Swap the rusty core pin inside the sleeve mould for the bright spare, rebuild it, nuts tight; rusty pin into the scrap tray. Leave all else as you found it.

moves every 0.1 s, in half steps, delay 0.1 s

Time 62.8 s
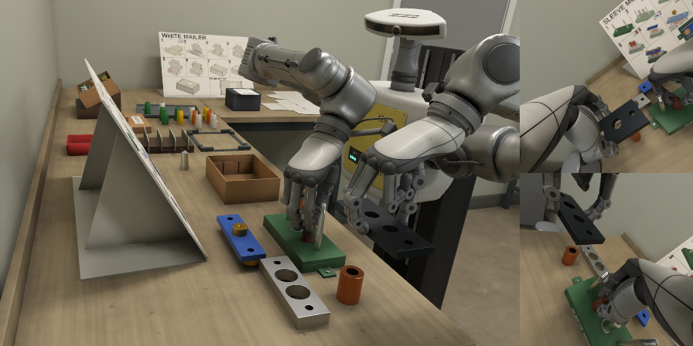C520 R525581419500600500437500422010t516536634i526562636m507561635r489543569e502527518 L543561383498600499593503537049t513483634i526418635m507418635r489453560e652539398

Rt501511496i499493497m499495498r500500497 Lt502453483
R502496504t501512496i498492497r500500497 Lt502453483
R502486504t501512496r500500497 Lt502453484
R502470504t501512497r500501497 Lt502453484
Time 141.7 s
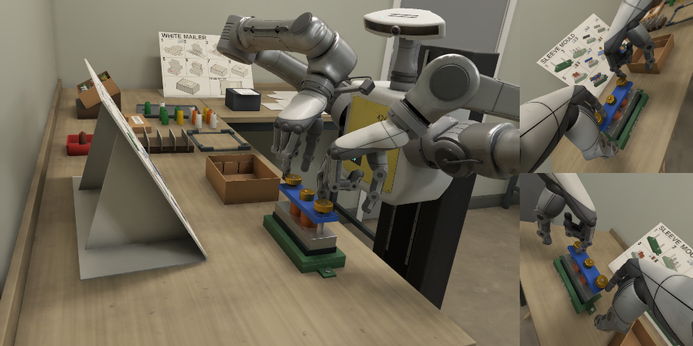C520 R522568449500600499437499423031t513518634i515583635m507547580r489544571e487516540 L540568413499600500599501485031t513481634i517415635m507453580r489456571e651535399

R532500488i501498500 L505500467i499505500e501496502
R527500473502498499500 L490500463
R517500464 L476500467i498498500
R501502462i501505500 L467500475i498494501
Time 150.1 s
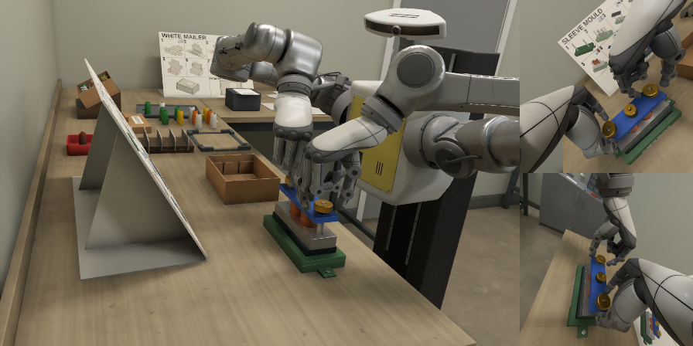C520 R518568437499600500506500400023t514523634i516578636m507547579r489544571e481533539 L528568411500600501594500533023t514477634i516421636m507453580r489457571e641520401

R501498502 L501498502497486499500
hold
Rt500502501i500495500 Lt501497500i500504500
Rt500504501i500493500 Lt501495500i500506500
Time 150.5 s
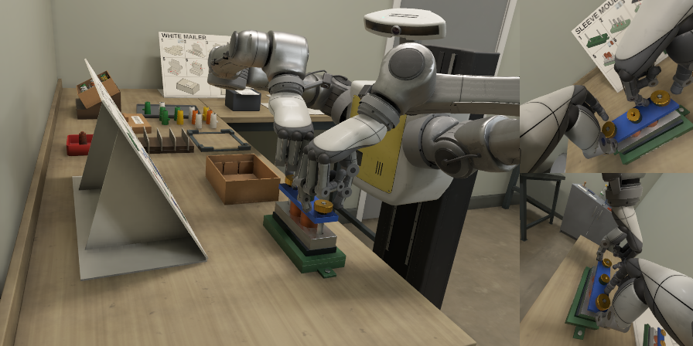C520 R518568437500600499512499401022t514523634i516577636m507547579r489544571e480535539 L528568410500600500592500539022t514476634i516422636m507453580r489457571e640519402

Rt501504500i500493499 Lt501495500i500506500
Rt501506500i500493500 Lt501496500i500506500
Rt501506500i500498500 Lt501496500i500506500
Ri500499500 Lt500501500i500507500
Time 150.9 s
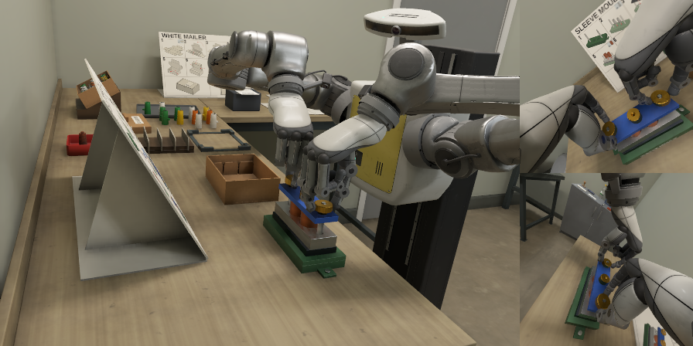C520 R518568437500600499512499401014t515529635i516571636m507547579r489544571e480535539 L528568410500600500592500539014t515471634i516429636m507453580r489457571e640519402

Rt500504499i501492498 Lt500496499i500506498
Rt501518494i503477493m500500498r500500498 Lt502481494i503519493m500500498r500500498
Rt503531488i506465486m500500496r500500497 Lt504467488i506531486m500500496r500500497
Rt504536484i508461481r500500497 Lt504462485i507535483r500500497
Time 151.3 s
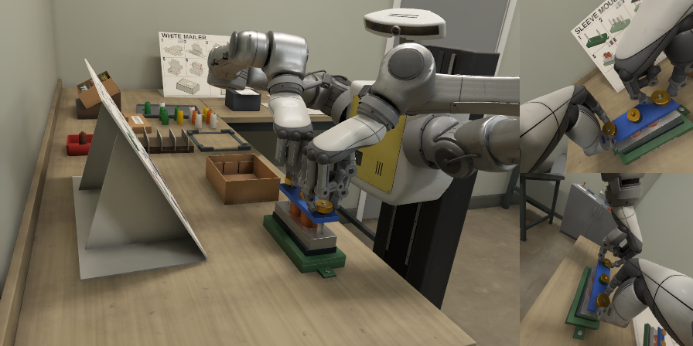C520 R518568437500600499512499401011t515531634i516569636m507547577r489544569e480535539 L528568410500600500592500539011t515470634i516432635m507453578r489457569e640519402

Rt504536485m500500497r500500497 Lt504464485m500500497r500500497
Rt504535485m500500497r500500497 Lt504463485i507536483m500500497r500500497
Rt504535485m500500497r500500497 Lt504464485m500500497r500500497
Rt504535485m500500497r500501497 Lt504464485m500500497r500499497
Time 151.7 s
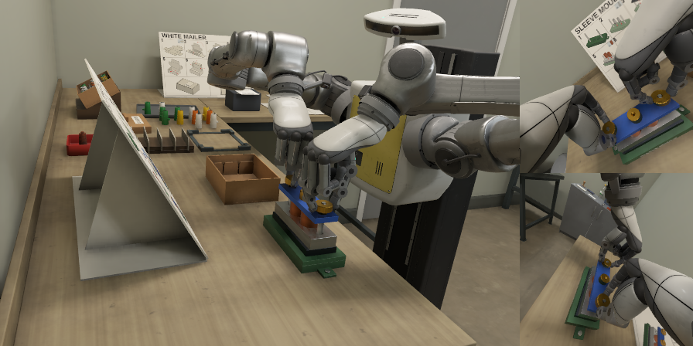C520 R518568437500600499512499401010t515532634i516569636m507547574r489544566e480535539 L528568410500600500592500539011t515469634i516432635m507453574r489457566e640519402

R502498504501512502500t504535485m500500497r500501497 L502496504500514500500t504464484m500500497r500499497
R502498504501542502500t504535485m500500497r500501497 L502498504500546500500t504464484m500500497r500499497
R502498504502568499500t504535485m500500497 L503498503500570500500t504464484m500500497
R502498504500580500500t504535485i507463482m500501498r500501498 L503498501500580500500t503464485i507537482m500499497r500499498
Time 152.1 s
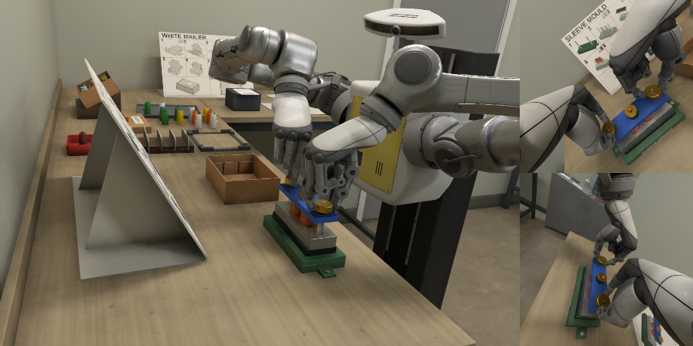C520 R518568437500600500484500401010t515532634i517569636m507547570r489545562e483527539 L529568410501600500599500511011t516468633i516430636m507452570r489455562e642522401

R500498504500582500500t504535485m500501498 L499498503500584500500t503466485e483488501
R500496504500582500500t504536484m500501499r500502499 L500498509502586499500t503467486i508539481r500498499
R502496505501582502500t504536484i506465483 L503498512502586499500t503467486i507537482
R502498505501582502500t504537484i505465483 L503496512502584499500t503467486i508538481
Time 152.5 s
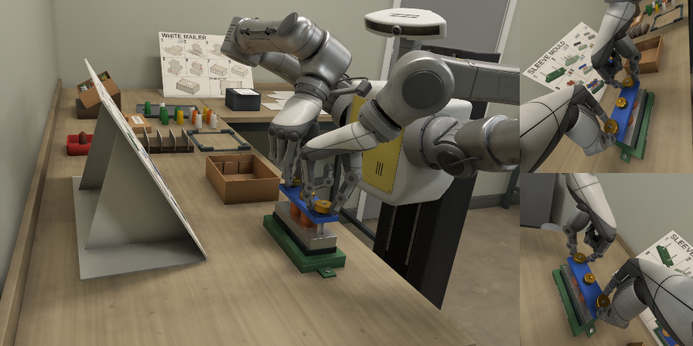C520 R518568437501600500430501428011t515531634i518568635m507548568r489547560e493515533 L528568410500600499587500451011t516468633i516431636m507452568r489453560e636517402

R502498504501584502500t504537484 L501496508502584499500t503466486
R502496505501584502500t504537484 L502496510501584497500t503466486
R504496505501570502500t505538484 L507496512501570497500t503467486
R506496504501540502500t505539484i504467484 L510496513501540497500t502467486i507536482
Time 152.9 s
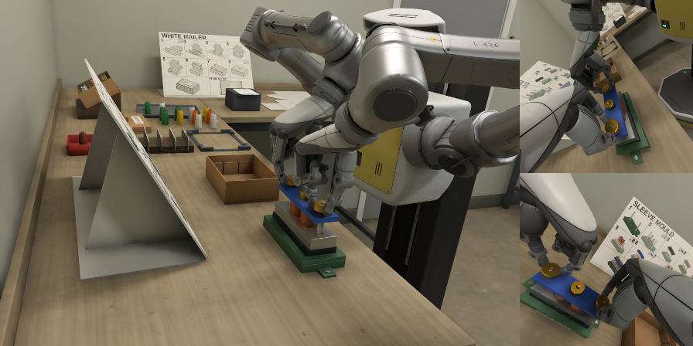C520 R518568437501600500404501472013t515529634i519567635m507548568r489547560e503511525 L527568409499600499551500414009t516467633i516432635m507452568r489453560e624511403

R506496504501516502500t505539484 Lt504466486i507535483
Rt506539484 Lt504468486
Rt506539484 L518494512503502497500t504467486
Rt506539484 Lt504467486
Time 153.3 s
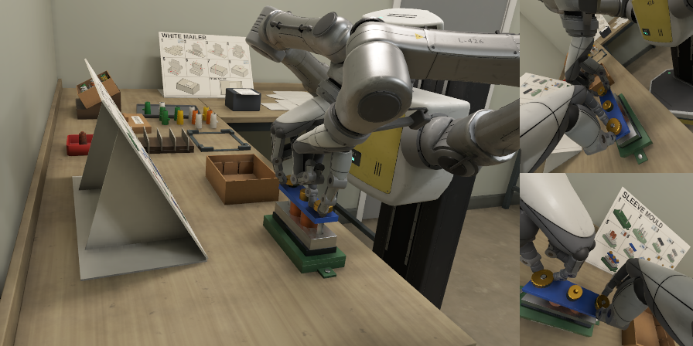C520 R518568437501600500402501482013t515528634i519567635m507548568r489547560e507511521 L526568409499600500541500409006t516466633i517435635m507452568r489453560e619510404

Rt506539484 Lt504467486
Rt504525492i502479492 Lt502480493i504521492
Rt501504499i500496499 L518494512t500497499i500504499
R504494505t500499500i499500500 Lt500501500i500500499
Ri499500500 Li500501499
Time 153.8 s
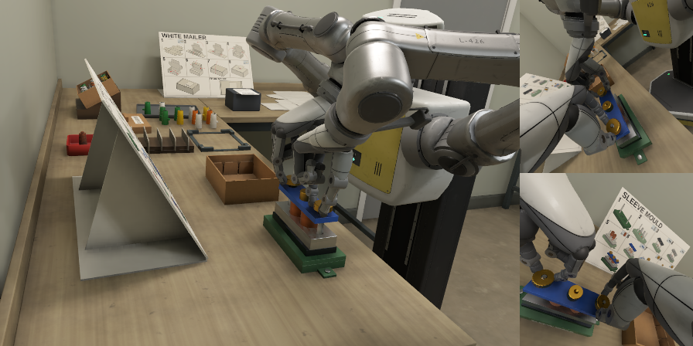C520 R518568437500600500402500482015t515527634i520568636m507548568r489547560e508511521 L527568410499600500541501409010t516468634i516432636m507452568r489453560e619510404

Rt500499500i500500499 L512496508499500498500t500498499i500502499
Ri500498499
Rt499496500i500499499 Lt500501499i501500499
Rt499495500i498505499m500499505r500498504 Lt499505500i500495500m500500502r500502504
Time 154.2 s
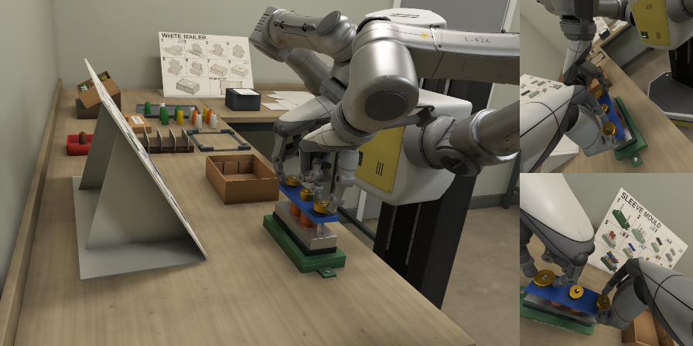C520 R518568437500600500401500483018t515526634i519572636m507548568r489547560e508511521 L529568411500600500541500409014t515471634i516430635m507452568r489453560e620510404

Ri498507499m500499506r500499505 Lt499507500i500492500m499501508r500501505
Rt500499500i498506500m500500506r500499506 Lm499502508r500501506
Ri499502500m500500507r500499506 L501496502t500502500i500497500m500501508r500501506
R501486502t500501500 L501484502m500500505
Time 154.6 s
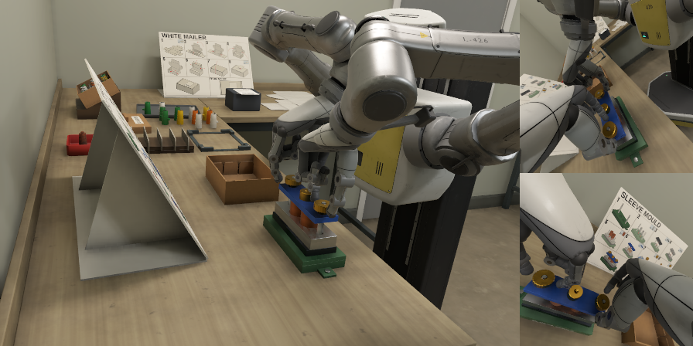C520 R518568437500600500401500483024t514522634i517579635m507547576r489545567e508511521 L529568410500600500541500409023t514477633i516422635m507453577r489455567e619510404

R502470504t500499500i499501500m500500504r500498504 L501470502t500501500i500498500r500501504
R503454507498498501500t499496500i499505500r500499502 L503456503498498501500t499505500i500495500r500501502
R506446513498494501500t499492500i500508500e512466517 L508448503500494500500t499508500i500492500m500500501
R511454524500486500500t498490500i500510500e501462528 L516456497500486500500t498510500i500490500
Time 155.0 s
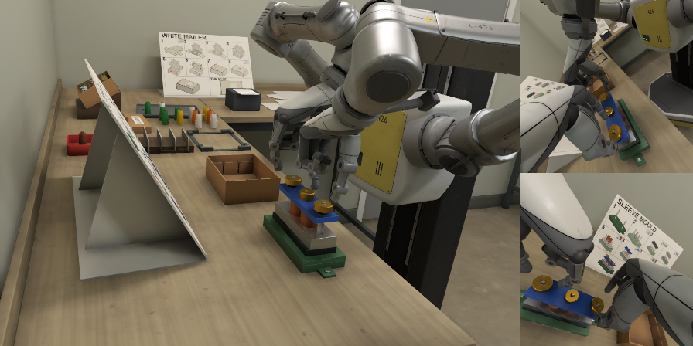C520 R519559438500600500402500481030t513519634i516583635m507547580r489543571e510506523 L529559410500600500543500410030t513481633i516417635m507453580r489456571e621509405

R515468535500478500500t498489499i500510500 L523472492500478500500t498511500i500489500
R518476545500470500500t498489499i500511500 L530482489500472500500t498511500i500489500
R519478553500466500500t498490500i500511500 L536484486500466500500t498511500i500490500
R522476556500464500500t498490500i500511500 L538482487500464500500t498511500i500490500
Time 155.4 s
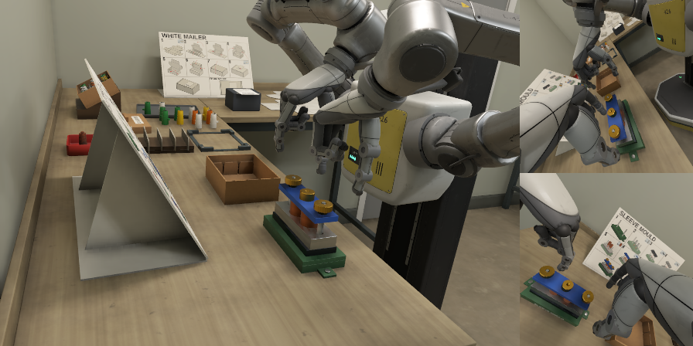C520 R522554447499600499408499461052t511505634i516597635m507547580r489544571e504500534 L535555407500600500561500420051t511495634i516402635m507453580r489456571e632513403

R524476555502462499500t498490500i500510500 L540482487500464500500t498510500i500490500
R522476556502464499500t498490499i500510499 L539482485500464500500t498510500i500490499
R521476556501464497500t499492499i501507499 L537482486500464500500t499507499i500493499
R521478552501466497500i500504499 L538482487499464498500
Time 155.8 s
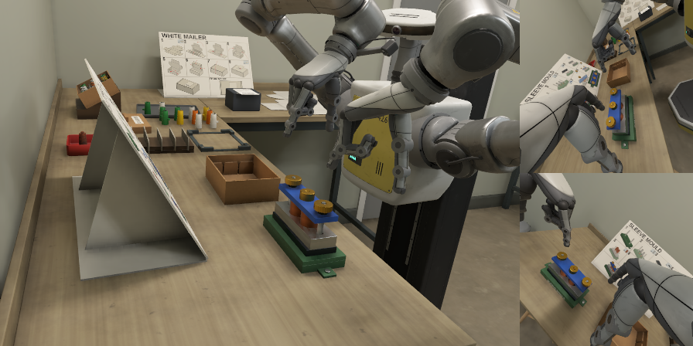C520 R527549458499600499423499437071t509492633i516611634m507547580r489544571e496498546 L543551403499600500580501440071t509508633i516389634m507453580r489456571e644524401

R519480548502468499500 L538482487499464498500
R514484537502476499500 L539482485500464500500t500501500
R511488526500484500500 L539482485500464500500
R506494515500492500500 L537484486499464498500
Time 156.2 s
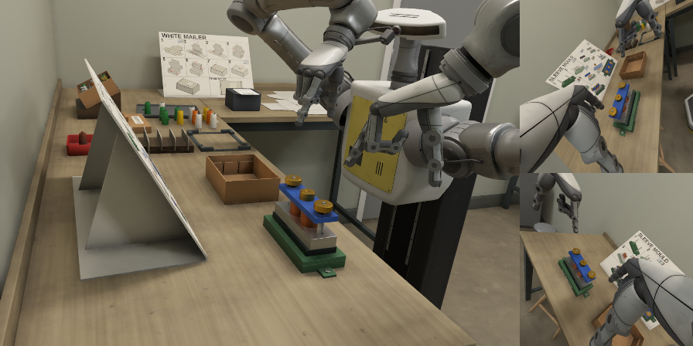C520 R530546466499600500435499424074t509490633i516612634m507547580r489544571e492498553 L551548400499600501592501462073t509510633i516388634m507453580r489456571e650533399

L533484490497468499500
R500498504501500497500 L525486493497476499500e517516503
L517490495500484500500
R501498502500500500500
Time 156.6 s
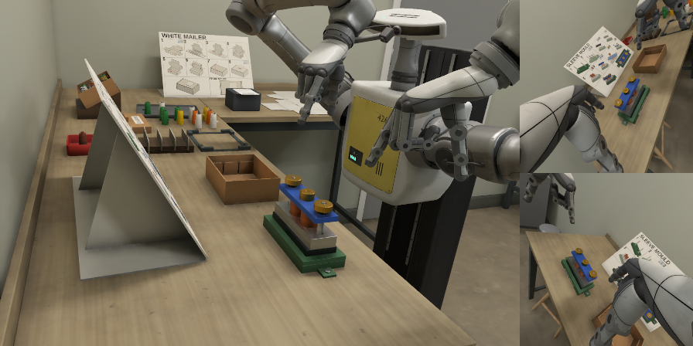C520 R531545467500600500437500422074t509490633i516612634m507547580r489544571e491498554 L557545397499600500599501484073t509510633i516388634m507453580r489456571e655541399

L503496503499498498500
hold
hold
hold
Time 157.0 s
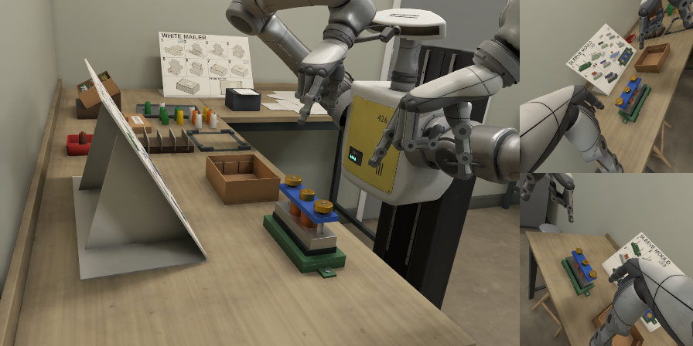C520 R531545467500600500437500422074t509490633i516612634m507547580r489544571e491498554 L558545397500600500599500485073t509510633i516388634m507453580r489456571e655540399

hold
hold
hold
hold
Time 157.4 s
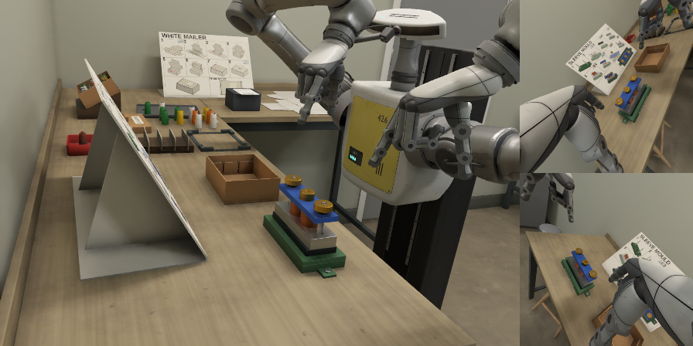C520 R531545467500600500437500422074t509490633i516612634m507547580r489544571e491498554 L558545397500600500599500485073t509510633i516388634m507453580r489456571e655540399

hold
hold
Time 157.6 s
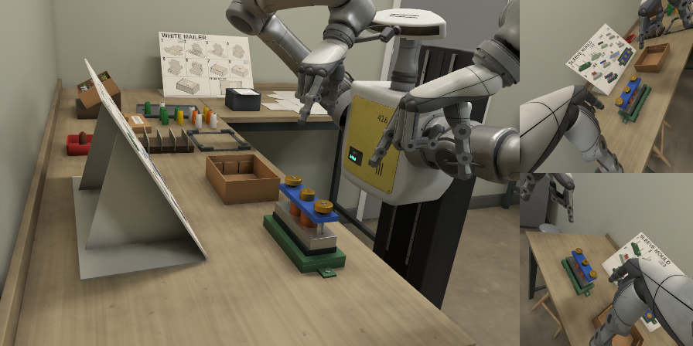C520 R531545467500600500437500422074t509490633i516612634m507547580r489544571e491498554 L558545397500600500599500485073t509510633i516388634m507453580r489456571e655540399

hold
hold
hold
hold
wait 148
done
